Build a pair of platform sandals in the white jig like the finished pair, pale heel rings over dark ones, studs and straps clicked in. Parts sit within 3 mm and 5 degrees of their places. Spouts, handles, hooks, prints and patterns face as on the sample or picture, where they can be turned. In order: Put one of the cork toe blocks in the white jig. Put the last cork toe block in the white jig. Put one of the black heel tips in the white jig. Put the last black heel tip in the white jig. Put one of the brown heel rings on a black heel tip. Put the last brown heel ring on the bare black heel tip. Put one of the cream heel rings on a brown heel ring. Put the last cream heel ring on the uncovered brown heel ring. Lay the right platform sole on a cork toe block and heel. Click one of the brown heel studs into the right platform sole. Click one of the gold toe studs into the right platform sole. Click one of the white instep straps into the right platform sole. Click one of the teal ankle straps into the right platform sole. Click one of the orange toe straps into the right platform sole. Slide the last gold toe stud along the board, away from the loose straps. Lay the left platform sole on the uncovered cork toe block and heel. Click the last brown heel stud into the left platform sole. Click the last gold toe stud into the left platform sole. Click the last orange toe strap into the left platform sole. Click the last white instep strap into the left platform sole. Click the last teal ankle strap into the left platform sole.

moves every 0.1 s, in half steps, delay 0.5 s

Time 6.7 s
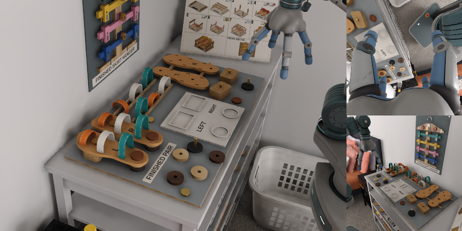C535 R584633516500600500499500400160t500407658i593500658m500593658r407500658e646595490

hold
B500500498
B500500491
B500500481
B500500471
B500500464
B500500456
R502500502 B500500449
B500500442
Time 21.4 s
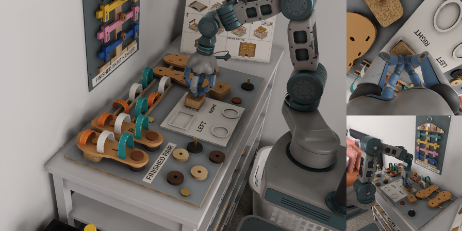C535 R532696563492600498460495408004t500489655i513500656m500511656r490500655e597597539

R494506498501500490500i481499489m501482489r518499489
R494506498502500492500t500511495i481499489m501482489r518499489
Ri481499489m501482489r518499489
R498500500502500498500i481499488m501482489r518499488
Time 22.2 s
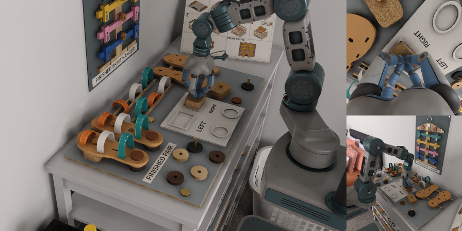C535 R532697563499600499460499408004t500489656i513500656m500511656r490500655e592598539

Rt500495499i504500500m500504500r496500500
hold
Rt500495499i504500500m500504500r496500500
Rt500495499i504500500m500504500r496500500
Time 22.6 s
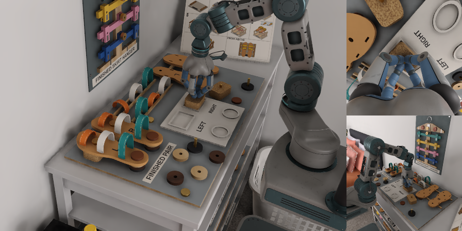C535 R532697563500600500460500408004t500489656i513500656m500512656r490500655e591599539

Rt500492501i504500500m500504500r496500500
Rt500492503i504500500m500504500r496500500
Rt500494502i505500500m500505500r496500500
Rt500497501i506500501m500506501r494500501
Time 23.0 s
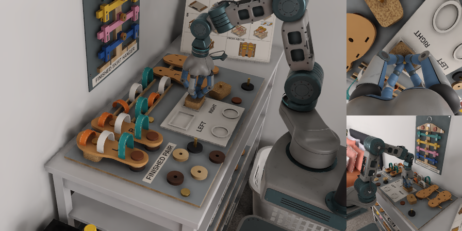C535 R532697563500600500460500408011t500485655i516500656m500514656r487500655e591599539

Rt500497501i505500502m500507502r494500502
Rt500499500i504500501r494500501
Rt500499501m500503501r496500501
Ri503500500
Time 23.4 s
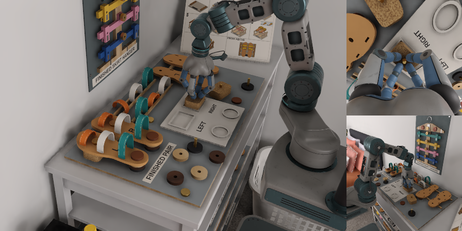C535 R532697563500600500460500408024t500476657i520500656m500519656r482500656e591599539

Ri503500500m500502500
Ri501500500
Ri499500500m500501500
Rt500500499m500499500
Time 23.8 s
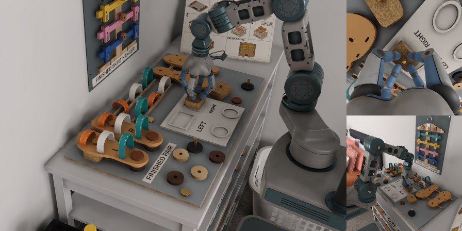C535 R532697563500600500460500408032t500474657i525500657m500525657r475500657e591599539

R500498500m500499500
R500484500
R504464506498502500500
R525452523498508500500t500500501
R551450543500514500500
R572464562500522500500
R582484569500530500500
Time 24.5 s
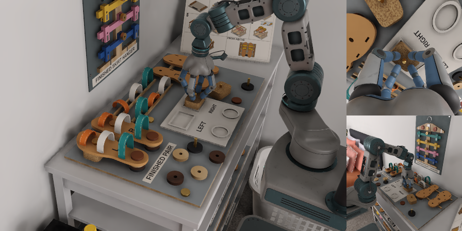C535 R532697563500600500460500408033t500474657i527500657m500526657r474500657e591599539

R582500569500530500500
R574510562500524500500e539504516
R551522543500514500500
R525528523502506500500
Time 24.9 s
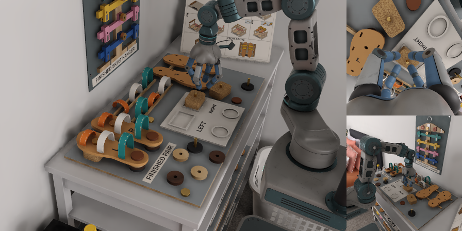C535 R539687569500600500453500412033t500474658i527500657m500526657r474500657e598597538

R506518508
R502506500
hold
hold
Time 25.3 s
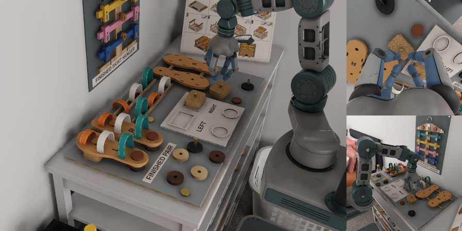C535 R556687583499600499437499422033t500474658i527500657m500526657r474500657e608596541

hold
hold
hold
R498510500
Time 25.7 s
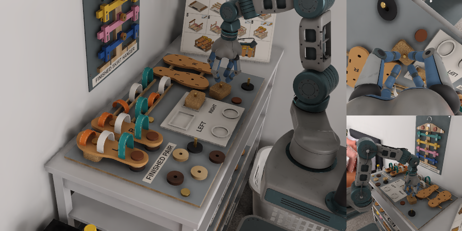C535 R558691584499600500436500423033t500474658i527500657m500526657r474500657e609597542

R498522500498502498500
R498532500
R498534500
R500528498
R500518500
R500510500
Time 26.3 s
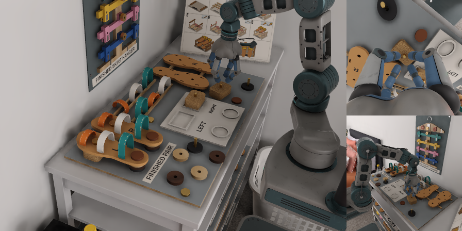C535 R558692584500600500436500423033t500474658i527500657m500526657r474500657e608597543

hold
Rt500499500
R500502500500500500500t500498500
Rt500506500i495500500m500494500r505500500
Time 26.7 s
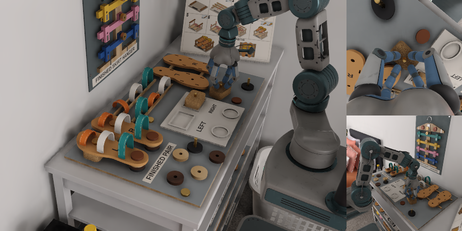C535 R557698584500600499435500424033t500474658i527500657m500526657r474500657e606598544

Rt500511500i489500500m500489500r511500500
Rt500512500i489500500m500488500r501500500
Rt500502500i494500500m500495500r501500499
Rt500501498i495500497m500496497r507500496
Ri496500496m500497496r510500496
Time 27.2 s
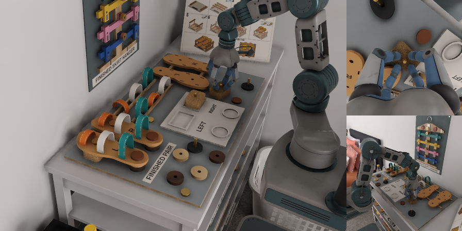C535 R557699584500600500435500424032t500474657i527500657m500526657r474500657e606598545

Rt500505498i493500496m500494497r513500496
Rt500505499i494500498m500495498r509500498
Rt500505499i494500498m500495498r506500498
Rt500505498i493500497m500493497r506500498
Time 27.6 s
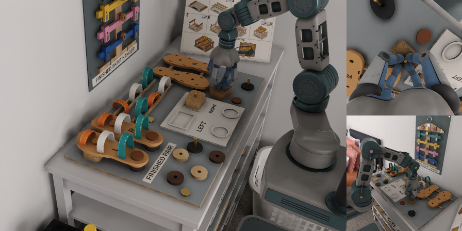C535 R557699584500600500435500424012t500484657i517500658m500515657r477500658e606598545

Rt500505497i492500496m500492496r507500496
Rt500506497i491500496m500491496r508500496
Ri490500495m500490495r509500495
Rt500507496m500490494r510500495
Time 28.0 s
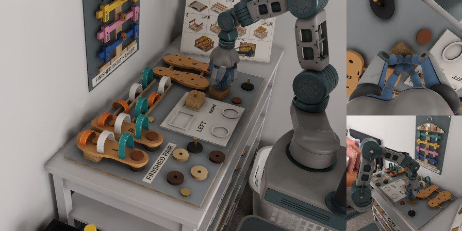C535 R557699584500600500435500424006t500486656i513500655m500512655r487500655e605598545

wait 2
R500488500
R500474498
R498456496
R491442489
R472440466500496500500
R452446439500490500500i489500493m501489494r510500494
R439460420500486500500t500509495i487500492m501487493r512500493
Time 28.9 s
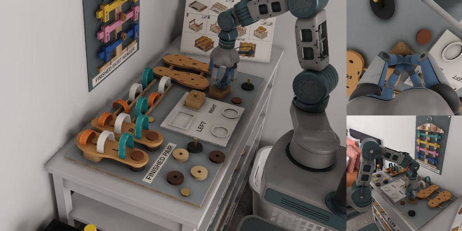C535 R557699584500600500435500424005t500487655i512500655m500511654r488500655e606598544

R435474414500484500500t500510494i485500491m501485491r515500491
R433488412498484498500t500509496i487500493m501487493r512500493
R430494410498482500500t500507496i489500494m501489494r510500494
R430498410500482500500t500506497i490500495m501490495r509500495
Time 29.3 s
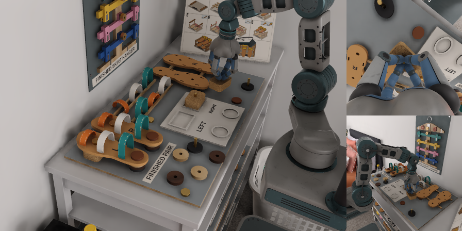C535 R555688581500600500436500423005t500487655i512500655m500511654r488500655e608596540

R432502410500484500500m501490495
R433514412498486500500m501490494
R437526418498486500500
R454544439500490500500
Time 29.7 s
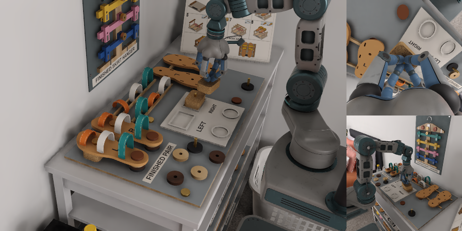C535 R541681563500600500445500417004t500487655i512500655m500511654r489500654e604595535

R472556464t500508496i489500493m501489493r510500494
R489548485500498502500t500509495i487500492m501487492r512500493
R498532496t500510495i485500491m501485491r514500492
R502516500t500511494i484500491m501484491r515500491
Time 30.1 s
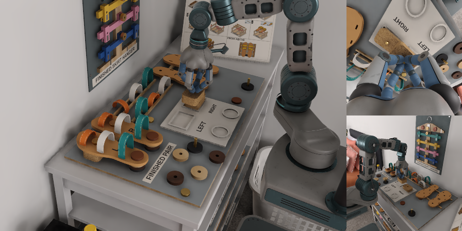C535 R526682544500600500456500410005t500487656i512500655m500511655r489500655e594596531

Rt500509495i487500493m501487493r512500493
Rt500507497i490500495m501491495r509500495
Rm501491495
Rm501490494
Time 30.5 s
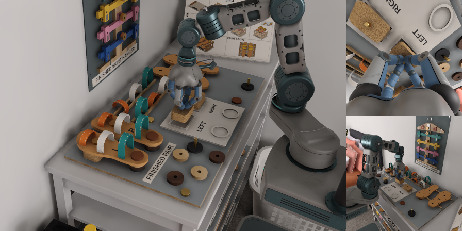C535 R519692535501600500460500408004t500487655i512500655m500511654r489500654e585597529

Rm501490494
Rm501490494
Rm501490494
Rm502490494
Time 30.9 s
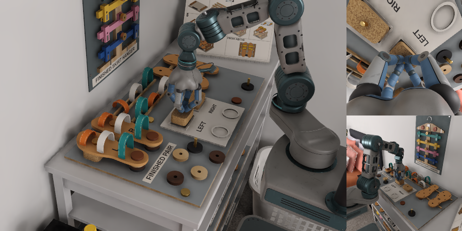C535 R519694535500600500460500408004t500487656i512500655m500511655r489500654e584598529

Rm502490494
Rm502490494
R500502500498500504500m502490494
R502504500498498508500m502490495
R504504502499498510500m502490495
R506504500499500510500m502490494
R504506500498500506500m502490494
R504504502m502490494
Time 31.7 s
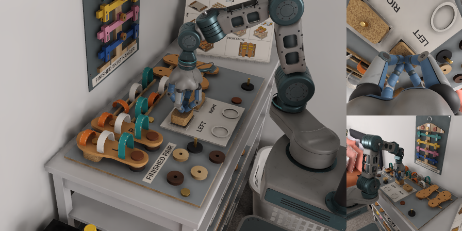C535 R519694535500600500460500408005t500487656i512500655m500511655r489500654e584598529

R502502502m502490494
R504500502m502490494
Rm502490494
R500502500500500496500m502490494
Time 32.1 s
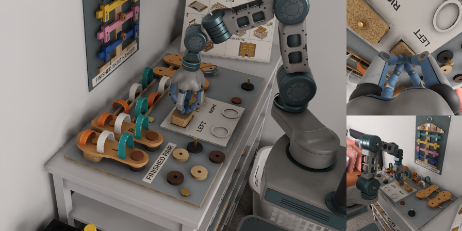C535 R520695535493600499461496408005t500487656i512500655m500511655r489500655e588597530

R496504500502500492500m502490494
R494504498502500492500m502490495
R496506498502500492500m502490495e480510503
R496506498502500492500m502490495
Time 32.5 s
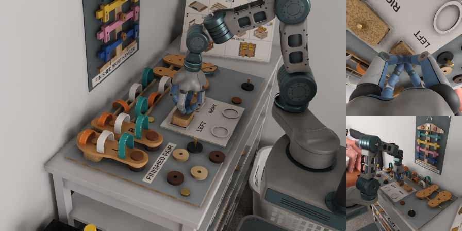C535 R521696535493600499461496408005t500487656i512500655m500511655r489500655e589597530

R498504500m502490494
Rt501508496i488500494m502489494
Rt501507496i489500494m503490494
Rt501507496m503490494
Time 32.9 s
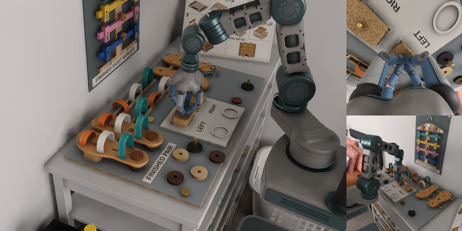C535 R520697535498600499461498408005t500487656i512500655m500511655r489500655e586597530

Rt501507496m503490494
Rt501507496m503490494r509501495
Rt500495499i504500500m500504500r496500500
hold
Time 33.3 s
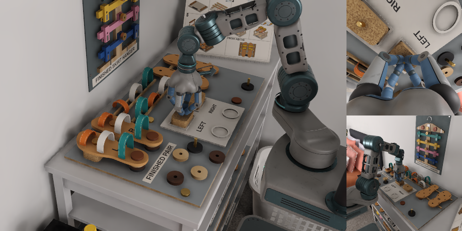C535 R520697535501600500461500408005t500487656i512500655m500511655r488500655e583599530

Rt500495499i504500500m500504500r496500500
Rt500493500i504500500m500504500r496500500
Rt500492502i504500500m500504500r496500500
Ri505500501m500505501r495500501
Rt500496502i507500502m500507502r493500502
Rt500498502i507500502m500507502r492500502
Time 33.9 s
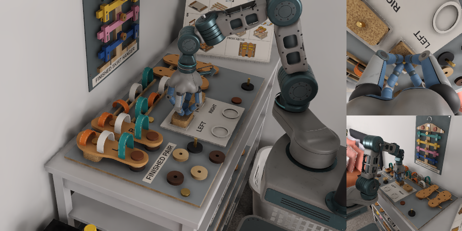C535 R520697535501600500461500408012t500483655i515500655m500514655r485500654e583599530

Rt500497503m500506502r494500502
Rt500496503m500504501
Rt500495502
Rt500494501
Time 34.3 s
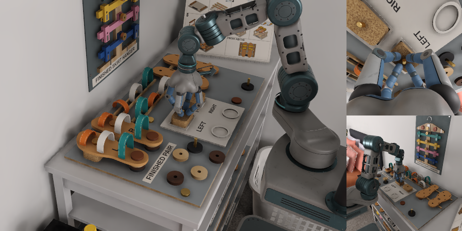C535 R520697535500600500461500408024t500476656i520500655m500519655r480500655e583599530

hold
R500500502t500495500
R500484500t500497500
R502466494t500500499
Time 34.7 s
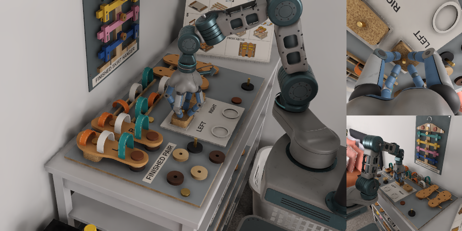C535 R520697535500600500461500408032t500475658i526500657m500526657r474500657e583599530

R510454463t500503499
R520454431t500504499
R528470402t500503500
R531490390
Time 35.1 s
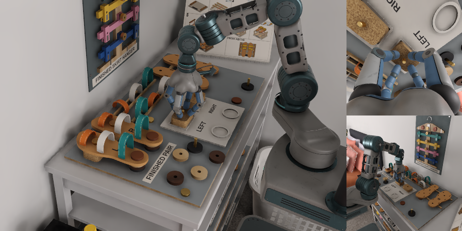C535 R520697535501600500461500408037t500470658i526500657m500526657r474500657e583599530

R530506392
R526514404
R518524435498502500500
R510528465
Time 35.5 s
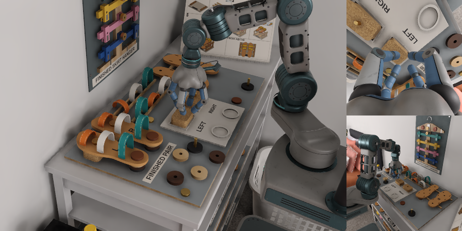C535 R524687522500600500461500408034t500473657i526500657m500526657r474500657e591596527

R505520488
hold
hold
hold
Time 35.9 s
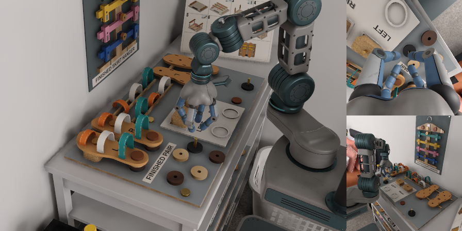C535 R529689503500600500461500408033t500474657i526500657m500526657r474500657e592595523

hold
hold
hold
R500512500
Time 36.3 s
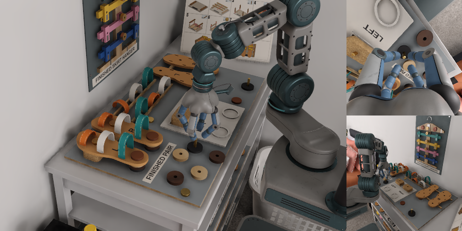C535 R530692501500600500460500408033t500474657i526500657m500526657r474500657e591595522

R498524500502498500500
R498534500
R498536500
R500528500
R500518500
R502510500
